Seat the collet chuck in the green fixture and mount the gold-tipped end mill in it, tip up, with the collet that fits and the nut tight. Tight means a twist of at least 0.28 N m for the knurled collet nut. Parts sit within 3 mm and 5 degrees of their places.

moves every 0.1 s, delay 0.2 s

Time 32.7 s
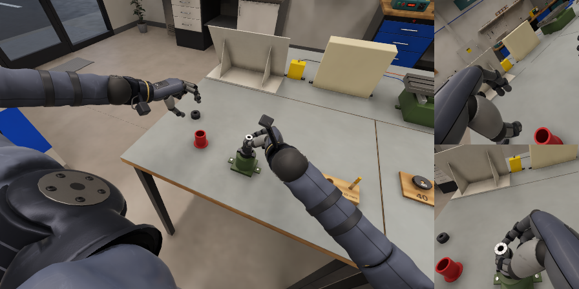C546 R527615366443563553568499573009t515530624i516564626m507545563r490543556l478542551e584606259 L478600390543587526431550448053t515487624i524420625m506419626r490460566l479461559e389539314

hold
Rt501507499i501492498
Rt499500500i500499500
R500500499499501500500t500499500i500502500
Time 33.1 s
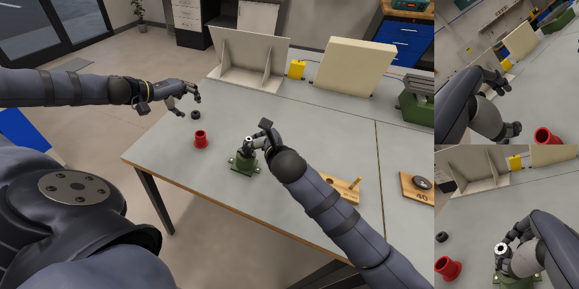C546 R527616366443563553568499574010t515530624i516564626m507545563r490543556l478542551e584607259 L478600390543587526431550448053t515487624i524420625m506419626r490460566l479461559e389539314

R500498499t500498500i500503500
R501490500t500497500i500504500
R505482498t500494500i500506500m500499503r500499502l500499501
R521483492499501499500t500496500m500499506r500497503l500499504e518489497
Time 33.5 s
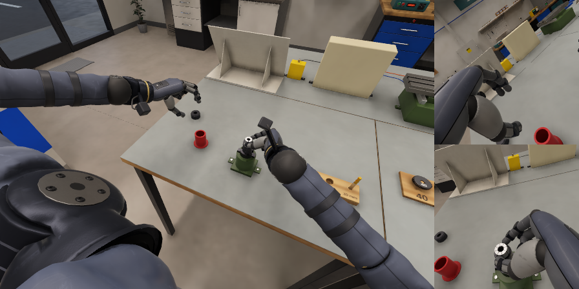C546 R527616366444563553568499573012t515528624i516566626m507545563r490543556l478542551e584607259 L478600390543587526431550448053t515487624i524420625m506419626r490460566l479461559e389539314

R537489487497502497500i500502499r500499505l500499503e528489489
R547495483496503497500i499500499m499500506r500499503l501499505e530491483
R549498482496504497500m499500505r500501505e529493479
R549500482496504497500m500500505r500499505l500500503e528493477
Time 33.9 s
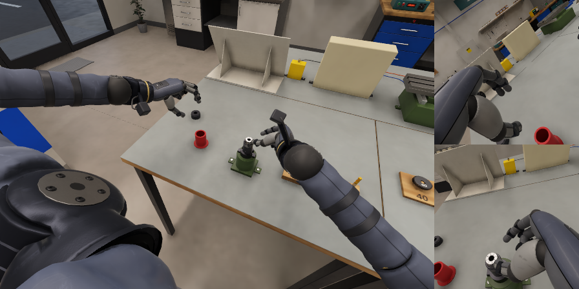C546 R536610363446566553570499572019t515523624i516571626m507544568r490541559l478540554e591603257 L478600390543587526431550448053t515487624i524420625m506419626r490460566l479461559e389539314

R549502482495504496500m500500502r500499505l500500502e527493477
R549503482495504496500m500500502l500500502e525492476
R549504482496504497500e523492475
R549506482496504497500e521492475
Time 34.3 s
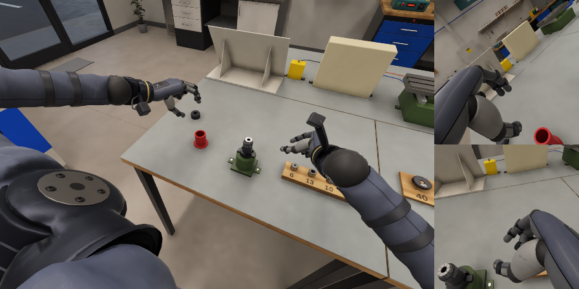C546 R557611355453571552574500567019t515523624i515571625m506543573r490540565l478540558e603600247 L478600390543587526431550448053t515487624i524420625m506419626r490460566l479461559e389539314

R549507482496504497500l501499501e519492475
R548507483496504497500e517492476
R548508483495504496500e515492476
R548510482495505496500e514492477
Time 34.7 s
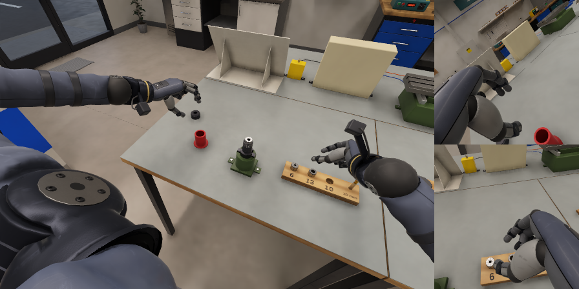C546 R578613347459577550578501563019t515523624i515571625m506543574r490540566l478540559e612597236 L478600390543587526431550448053t515487624i524420625m506419626r490460566l479461559e389540314

R547512483496505497500e512493477
R544515484496504497500
R540515485496503497500
R531514489497503497500
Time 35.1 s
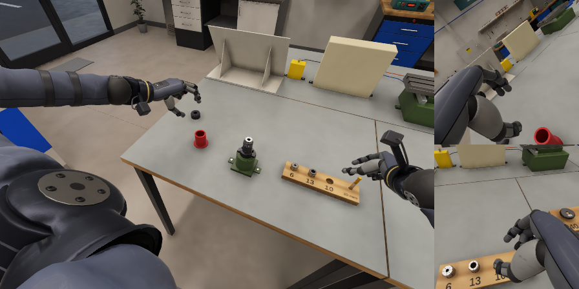C546 R599617340466582547582501557019t515523624i515571625m506543574r490540566l479539560e618594226 L478600390543587526431550448053t515487624i524420625m506419626r490460566l479461559e389539314

R520511493498502498500
R509506496
R503502499
R500500500
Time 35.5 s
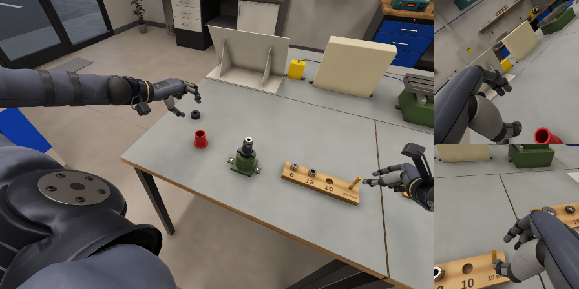C546 R613624335471585545584500554019t515523624i515571625m506543574r490540566l479539560e620593220 L478600390543587526431550448053t515487624i524420625m506419626r490460566l479461559e389540314

hold
R499500500t500504500i500497500
R497502503t500505500i500496500
R495505507i500496500
R494509509500501500500t500504500i500496500
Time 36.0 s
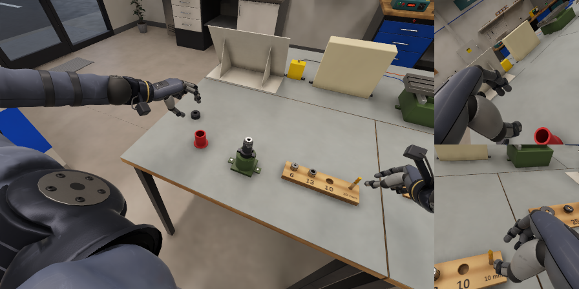C546 R614624334472585544584500554019t515523624i515571625m506543574r490540566l479539560e620593220 L478600390543587526431550448053t515487624i524420625m506419626r490460566l479461559e389539314

R495512509t500504500i500496500
R495514508i500496500
R497514505t499504500i500495500
R498512502t499504500i500495500
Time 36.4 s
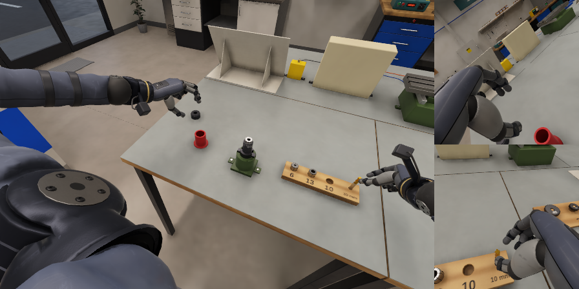C546 R611628338472585545585500553011t515529624i515566625m506543574r490540566l479539560e618595223 L478600390543587526431550448053t515487624i524420625m506419626r490460566l479461559e389539314

R499509501i500495500e500500500
R500505501t500504500i500495500e501499500
R501502500t500504500i500495500
Rt500504500i500495500
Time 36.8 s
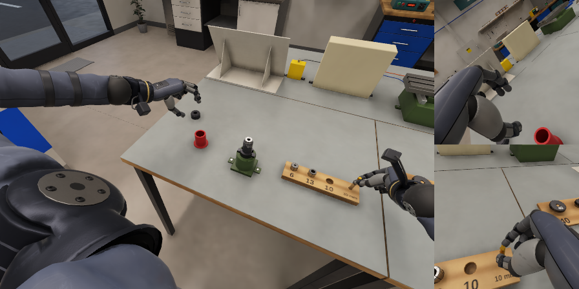C546 R610633340472585545584500553003t515534624i515561625m506543574r490540566l479539560e616597225 L478600390543587526431550448053t515487624i524420625m506419626r490460566l479461559e389539314

Rt500501500i500498500
Rt501505498i501495498m500500499r500500499l500500499
Rt501509496i502491496m500500497r500500497l500500497
Rt501512496i502489496l501500497
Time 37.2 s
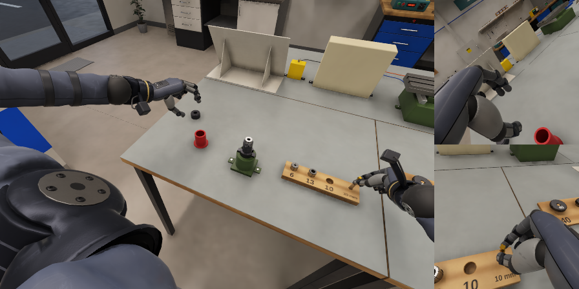C546 R610633340472585545585500553000t515535625i516557626m506543574r490540566l479539560e616597225 L478600390543587526431550448053t515487624i524420625m506419626r490460566l479461559e389539314

R500500500m500500497r500500497
Rm500500497r500500497l501501497
Rm500500497
R500498500m500500497r500500497
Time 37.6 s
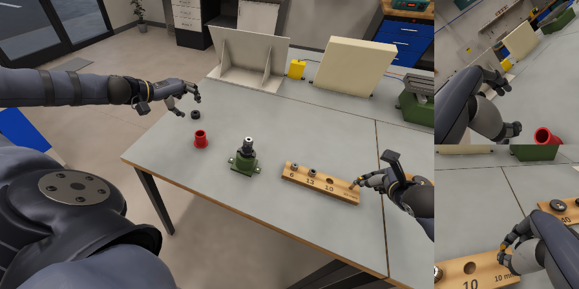C546 R610633340472585545585500553000t515537624i516557625m506544572r490540563l479539557e616597225 L478600390543587526431550448053t515487624i524420625m506419626r490460566l479461559e389539314

R500488500m500500497r500500497l500500498
R499475500
R493464502500498500500t502510497m500500497r500501497l500500498
R484459505500497500500
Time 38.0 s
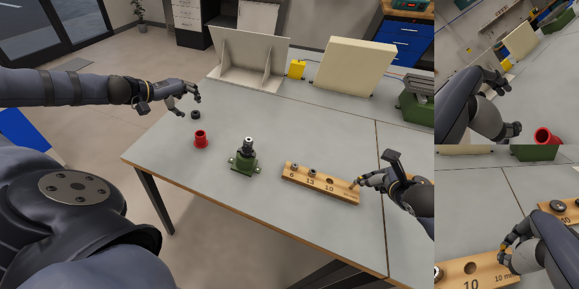C546 R610631340472585545585500553000t515537624i516557626m506544568r490540560l479540554e617596225 L478600390543587526431550448053t515487624i524420625m506419626r490460566l479461559e389539314

R473458509500496500500m500500497l500501498e502483519
R464461512500496500500
R457467515500495500500m500501498r499501499
R453472516499495500500
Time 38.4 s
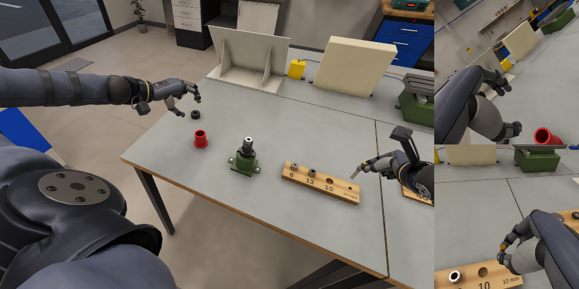C546 R606617341471585544583500556000t515537624i516557625m506544565r491541557l479540552e618591229 L478600390543587526431550448053t515487624i524420625m506419626r490460566l479461559e389539315

R450477516499496500500m500501499r499501499l500501500
R449482516500496500500e484492534
R448485517500495500500e481492534
R448488517500495500500r500502499e478492534
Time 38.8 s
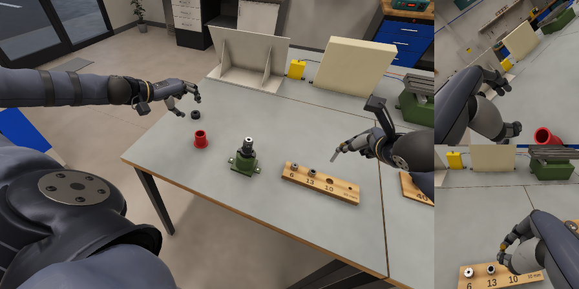C546 R587604347468585542579500561000t515537624i516557625m506545563r490541557l479541551e614587243 L478600390543587526431550448053t515487624i524420625m506419626r490460566l479461559e389539314

R447491517500496500500
R447493517500496500500
R447495518500496500500
R447498518500496500500e468494529
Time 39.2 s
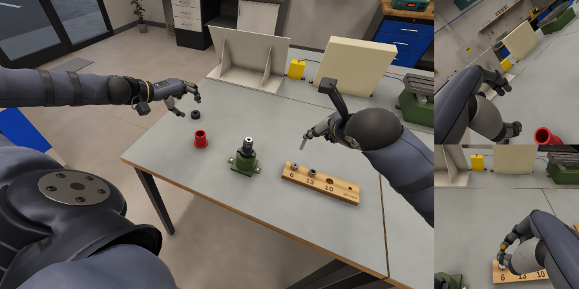C546 R562598355465585539575500567000t515537624i516557625m506545563r490543556l478542551e604584257 L478600390543587526431550448053t515487624i524420625m506419626r490460566l479461559e389539314

R448501516500496500500e471488526
R452502515501496500500e477478523
R463504512501497500500e484475518
R475504508500498500500e489480512
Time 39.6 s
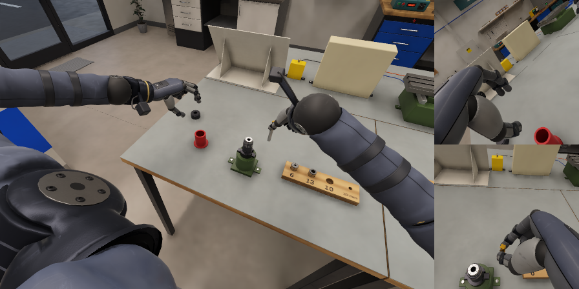C546 R539597363463585536570500571000t515537624i516557625m506545563r490543556l478542551e591581270 L478600390543587526431550448053t515487624i524420625m506419626r490460566l479461559e389539314

R488502503e494490506
hold
hold
hold
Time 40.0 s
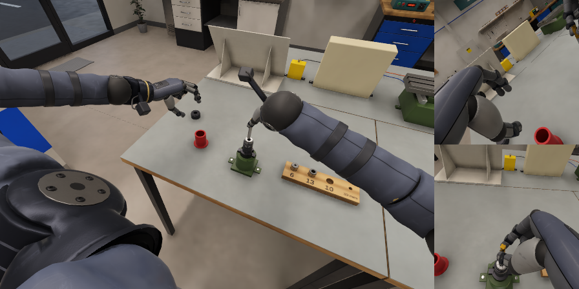C546 R527598367462585535568500573000t515537624i516557625m506545563r490543556l478542551e586573276 L478600390543587526431550448053t515487624i524420625m506419626r490460566l479461559e389539314

R500500500
R500501500501499500500
R500503499502499499500e504498498
R501504498502500499500e504495499
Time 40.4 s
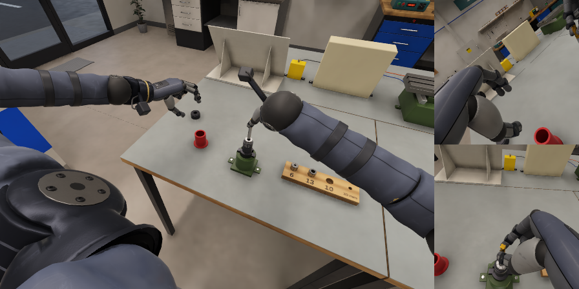C546 R527598367462585535568500573000t515537624i516557625m506545563r490543556l478542551e586573276 L478600390543587526431550448053t515487624i524420625m506419626r490460566l479461559e389539314

R501503499e503493500
R501504500e503493500
R500504500e502494500
R500503499e502494500
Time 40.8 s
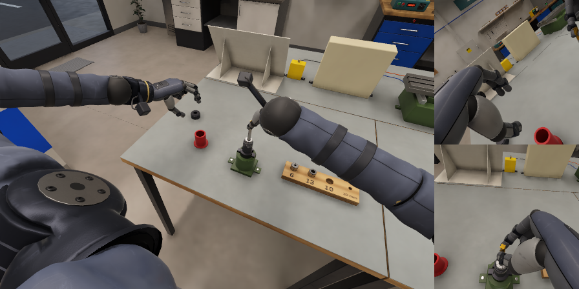C546 R527600366463585537568498574000t515537624i516557625m506545563r490543556l478542551e587571275 L478600390543587526431550448053t515487624i524420625m506419626r490460566l479461559e389539314

hold
hold
hold
hold
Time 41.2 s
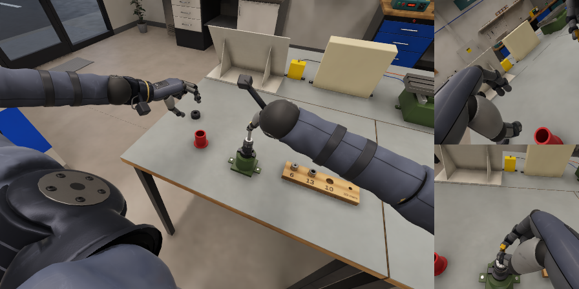C546 R527601366463585537568498574000t515537624i516557625m506545563r490543556l478542551e588569275 L478600390543587526431550448053t515487624i524420625m506419626r490460566l479461559e389539314

R501507500e501497500
R501515500500500501500e501502499
R501519500e501507498
R500520500
R500516500
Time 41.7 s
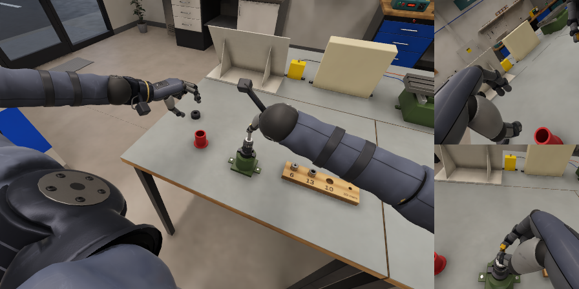C546 R527603366463585537568498574000t515537624i516557625m506545563r490543556l478542551e588569275 L478600390543587526431550448053t515487624i524420625m506419626r490460566l479461559e389539314

R500511499
R500505499
hold
hold
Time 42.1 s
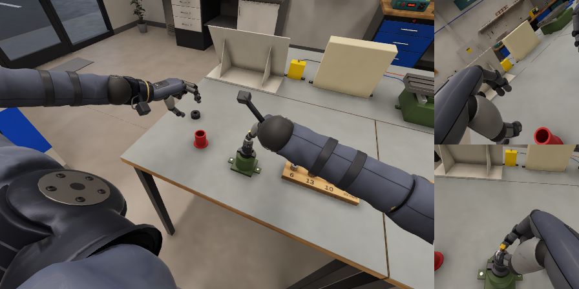C546 R527611367462585537568498574000t515537624i516556625m506545563r490543556l478542551e588573275 L478600390543587526431550448053t515487624i524420625m506419626r490460566l479461559e389539314

hold
hold
R500501500 Le501498501
Le503493502
hold
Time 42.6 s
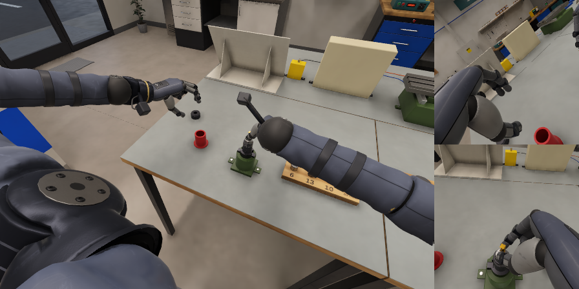C546 R527611366462585537568498574000t515537624i516556625m506545563r490543556l478542551e588573275 L478600390543587526431550448053t515487624i524420625m506419626r490460566l479461559e389539314

Le503493502
Rt501507498i501493498 Lt500506500i500494500m500495500
Rt500502500i500498500 L500501502498496501500i500493500m500494500
R500501500499501500500t500499500i500501500 L501501505496492502500
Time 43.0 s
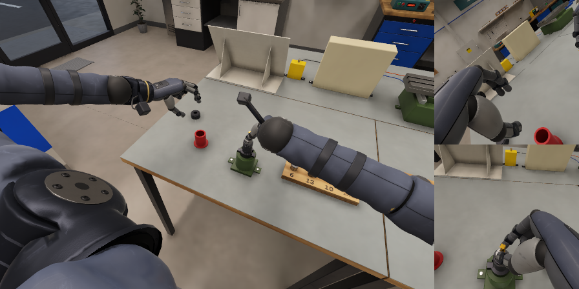C546 R527611366462585537568498574000t515537624i516556625m506545563r490543556l478542551e588573275 L478600390543587526431550448053t515487624i524420625m506419626r490460566l479461559e390537315

Rt500498500i500502500 L501502508494488503500
R500497500500501500500t500496499i500503499 L501504511493485503500
R500487500500500500500t500495500i499506500m500500501r500499501l500500501 L501505515493483504500e505503510
R501477497500499500500t500489500i499512500m500498504r500498504l501498503 L501506519493483504500e507506514
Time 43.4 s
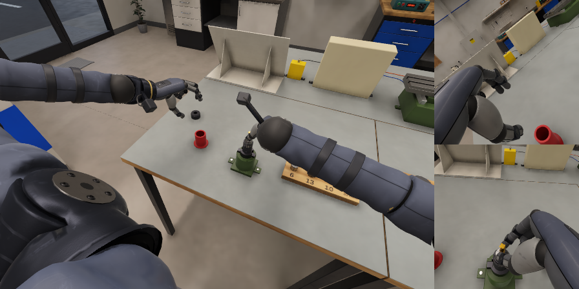C546 R527611366462585537568499573001t515535624i516558626m506545563r490543556l478542551e587573275 L478601392538589525435545438065t514493624i524413625m506413626r490460566l479461559e392535317

R506472488i499510500m500499504r500499503l501498506 L500508523493483504500
R513474478499500500500m500499507r500498506l500499503e523480489 L500509526493483504500
R519481466498500501500m500500504r500499504l500500502e530480483 L501509529493484504500
R523488458497500501500r500500504l500500502 L500510532493484504500
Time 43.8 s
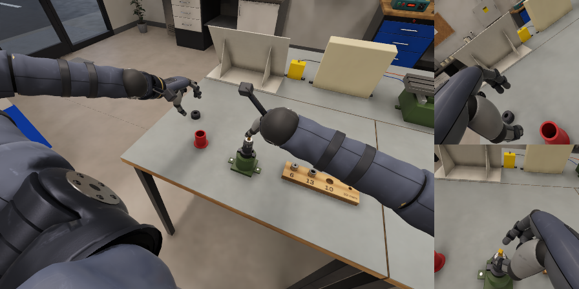C546 R528603364462585537568499573015t515526624i515568626m506544566r490542559l479540554e590569274 L478604399527593523451534420065t514493624i524413625m506413625r490460566l479461559e395538323

R524494454m500500502r500501503 L499513534493483504500
R524498454497500500500m500500502r500500502 L499516536493483504500e527582520
R523503457497500500500m500500502r500500502l500500502 L499520538493483504500
R521507462497501500500m500500502r500499501e526500471 L500525538493483505500
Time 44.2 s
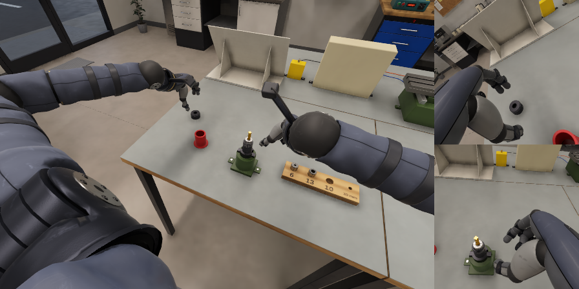C546 R537597348461585535568501573018t515523624i515570625m506543570r490541564l478540557e603564265 L477609413517597517471522407065t514493624i524413625m506413625r490460566l479461559e399559331

R515509471m500500502r500499501e518501478 L501529537494483505500
R510507481498500501500m500500502 L501534534494483505500
R504504491l501499501 L500538530494484505500
L500537526495486504500
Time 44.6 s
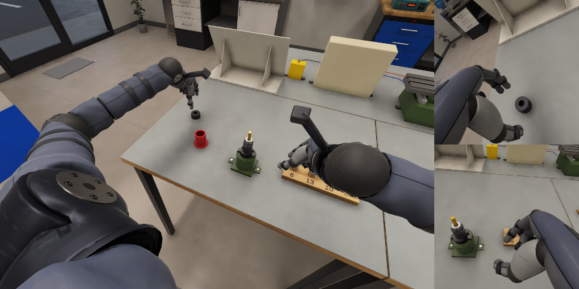C546 R545599332462586533569503572018t515523624i515570625m507543573r490540565l478540559e613565254 L477620428508599508494509401065t514493624i524413625m506413626r490460566l479461559e417584340

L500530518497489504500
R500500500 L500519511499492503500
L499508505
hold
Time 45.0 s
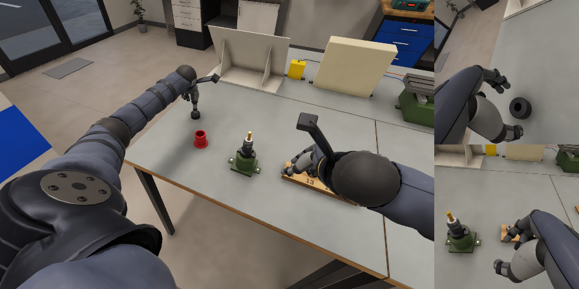C546 R546601329461586531569505572018t515523624i515570625m507543574r490540566l479539560e615565251 L477635438502600499514499401065t514493624i524413625m506413626r490460566l479461559e435591345

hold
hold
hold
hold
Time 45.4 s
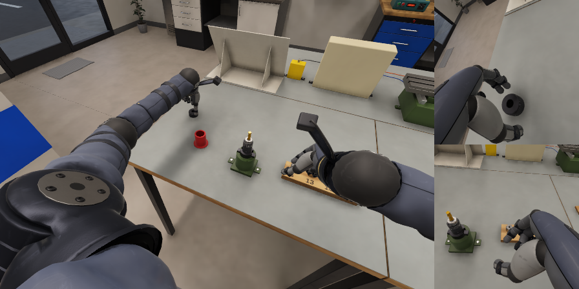C546 R546601329461586531569505572018t515523624i515570625m507543574r490540566l479539560e615565252 L476637439500600500517500401065t514493624i524413625m506413626r490460566l479461559e437592346

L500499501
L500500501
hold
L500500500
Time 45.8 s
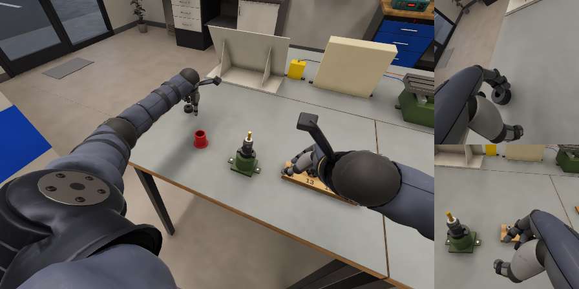C546 R546601329461586531569505572018t515523624i515570625m507543574r490540566l479539560e615565251 L476637439500600500517500401065t514493624i524413625m506413626r490460566l479461559e437592346

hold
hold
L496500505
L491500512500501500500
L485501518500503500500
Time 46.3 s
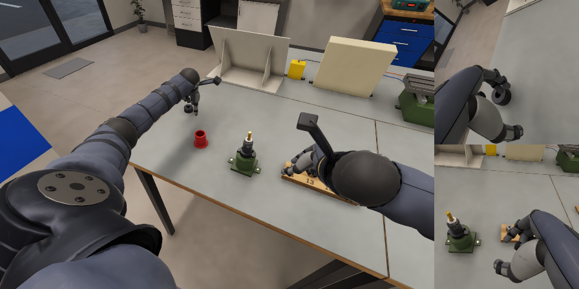C546 R546601329461586531569505572018t515523624i515570625m507543574r490540566l479539560e615565251 L476637439500600500517500401065t514493624i524413625m506413626r490460566l479461559e438592346

L481501522500503500500
L483501521500503500500
L488500516
L493500509
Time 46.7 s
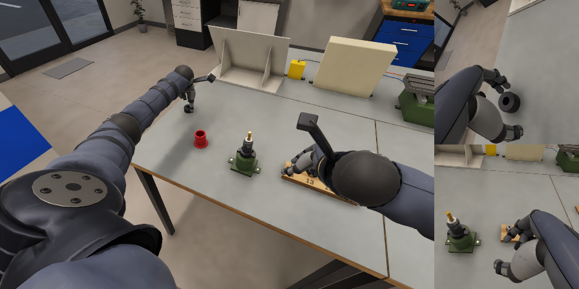C546 R546601329461586531569505572018t515523624i515570625m507543574r490540566l479539560e615565251 L471638445500600500514500401065t514493624i524413625m506413626r490460566l479461559e441589348

hold
hold
hold
L499504500t501497500i500502500m500502500
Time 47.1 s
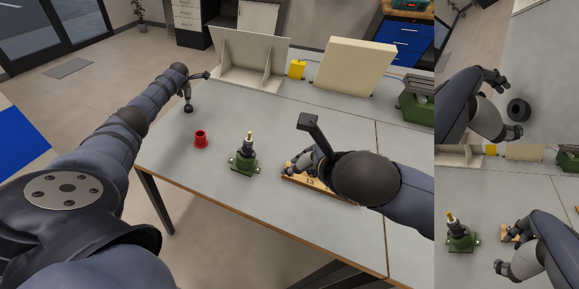C546 R546601329461586531569505572018t515523624i515570625m507543574r490540566l479539560e615565251 L467638451500600499512499401065t514493624i524413625m506413626r490460566l479461559e445586350

L500510500501501500500t501494500i500505500m500505500
L500514499i500505500
L500515499500500500500t500495500i500505500m500505500
L500513500t500496500i500505500m500505500
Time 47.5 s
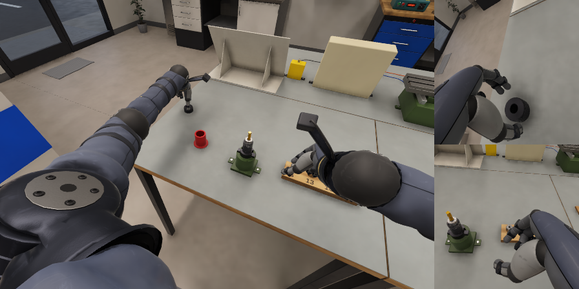C546 R546601329461586531569505572018t515523624i515570625m507543574r490540566l479539560e615565251 L467640451500600500512500401061t515491624i524415625m506415626r490460566l479461559e445587350

L500509500t500496500i500505500m500505500
L500505500t500496500i500505500m500505500
Lt500496500i500505500m500506500
Lt500496500i500505500m500505500
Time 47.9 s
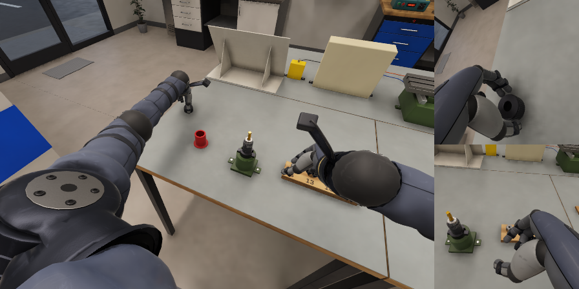C546 R546601329461587531569505572018t515523624i515570625m507543574r490540566l479539560e615565251 L467646451500600500512500401048t515484624i524422625m506422626r490460566l479461559e447589350

L500500500t500496500i500505500m500506500
Lt500496500i500505500m500506500
Lt500501500i500505500m500500499
Lt500496500i500501500m500503499
Lt500488498i499504499m500506498r500500498l500500498
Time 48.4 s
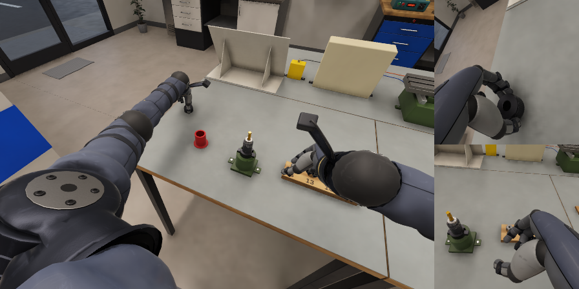C546 R546601329461586531569505572018t515523624i515570625m507543574r490540566l479539560e615565251 L467646451500600500512500401039t515481625i524428625m506428626r490460566l479461559e448589350

Lt501480495i499507498m500510497r500500497l501500497
Lt501478495i499509498m500510497
Lt501478495i499510498m499512497r500500497l501499497
Lt501479495r500500497
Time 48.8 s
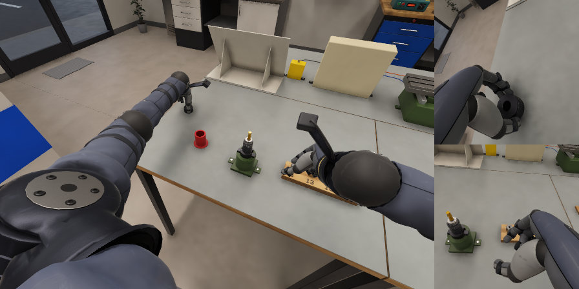C546 R546601329461586531569505572018t515523624i515570625m507543574r490540566l479539560e615565251 L467646451500600500512500401037t515480624i523429625m506428625r490460564l479461558e448589350

Ll500500498
Lr500500497l500500498
hold
Lr500499497l500499498
hold
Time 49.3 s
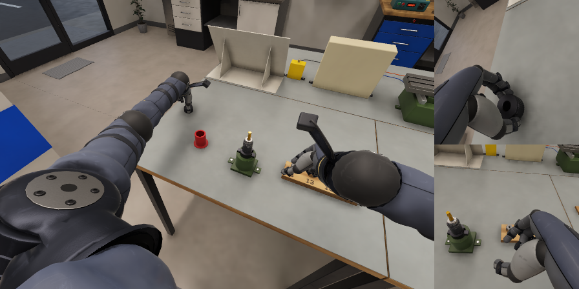C546 R546601329461586531569505572018t515523624i515570625m507543574r490540566l479539560e615565251 L467646451500600500512500401036t515480624i524430625m506429626r490460560l479460554e448589350

hold
Lr499499498l500499498
L500500499
hold
L500500499r500498499
hold
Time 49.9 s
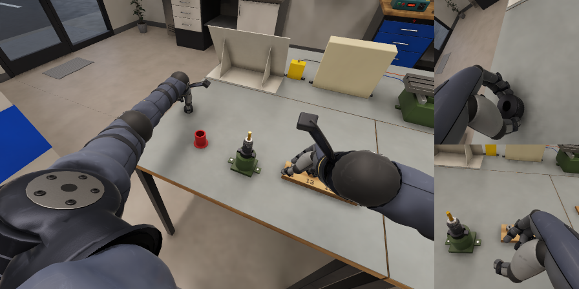C546 R546601329461586531569505572018t515523624i515570625m507543574r490540566l479539560e615565251 L467646451500600500512500401036t515480624i524430625m506429626r490459557l478459551e447589350

hold
L501489498500493500500
L503477495500487500500
L507463490500485500500
L511456484500485500500
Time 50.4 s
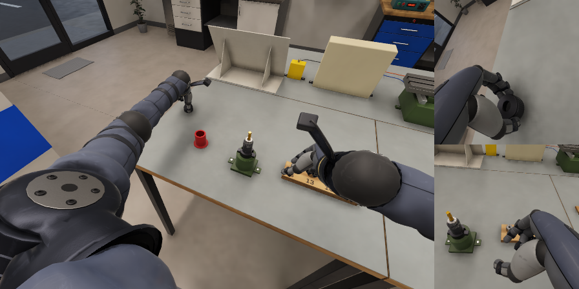C546 R546601329461587531569505572018t515523624i515570625m507543574r490540566l479539560e615565251 L467643450500600500518500402036t515480624i524430625m506429626r490457556l478458551e447589349

L516454478500484500500e491492501
L519458473500484500500
L522462469499484500500
L525466466499484500500
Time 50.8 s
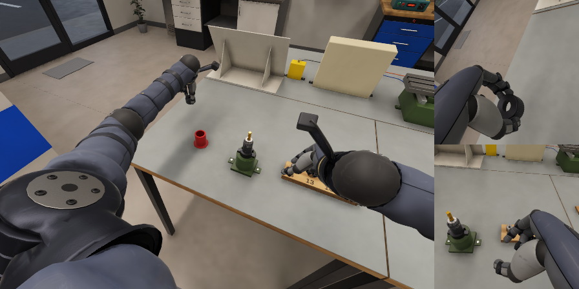C546 R546601329461587531569505572018t515523624i515570625m507543574r490540566l479539560e615565251 L472626443500600501540501409036t515480624i524430625m506429626r490457556l478458551e442587349

L527470464499485500500
L528474462499485500500
L525479465499487500500
L522484470499489500500e515499503
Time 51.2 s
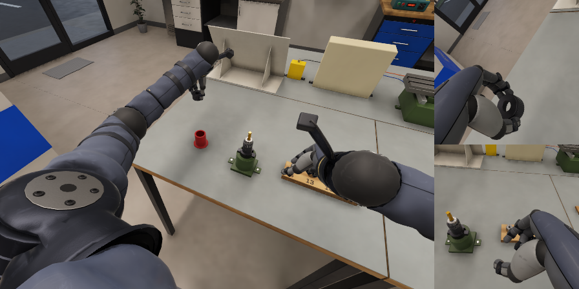C546 R546601329461587531569505572018t515523624i515570625m507543574r490540566l479539560e615565251 L483613428500600501560501420036t515480624i524430625m506429626r490457556l478458551e444587350

L521486474499490500500e506482508
L520489477499491500500e493463511
L514492479499492500500e491456512
L511494480499493500500e494459509
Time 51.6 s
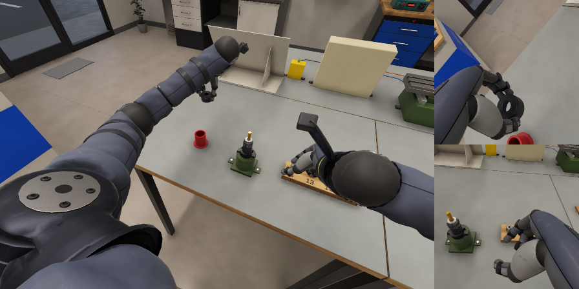C546 R546601329461587531569505572018t515523624i515570625m507543574r490540566l479539560e615565251 L492606416500600501573501431036t515480624i524430625m506429626r490457556l478458551e449585351

L512494481499494500500e500463507
L516493478499492499500e506463506
L522492471499489499500e514457506
Re500501500 L526491464499487500500e520454504
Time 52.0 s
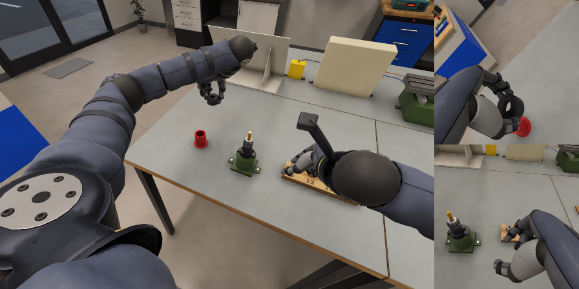C546 R546600329461587531569505572018t515523624i515570625m507543574r490540566l479539560e615565251 L497604408500600501579501438036t515480624i524430625m506429626r490457556l478458551e446567356

L528491460499486500500e525456501
L530493457499485500500e531463499
L531495456499484500500e535469497
L531498457499484500500e537477496
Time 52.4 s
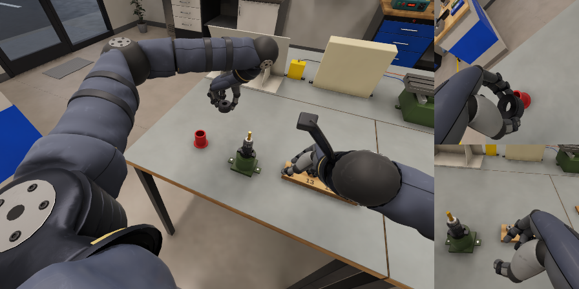C546 R546600329461587531569505572018t515523624i515570625m507543574r490540566l479539560e615565251 L509601392500600501590500456036t515480624i524430625m506429626r490457556l478458551e454550357

L530500459499484500500e537480494
L528502462499485500500e535481492
L522503470499485499500e530479490
L515503480499486499500e526473487
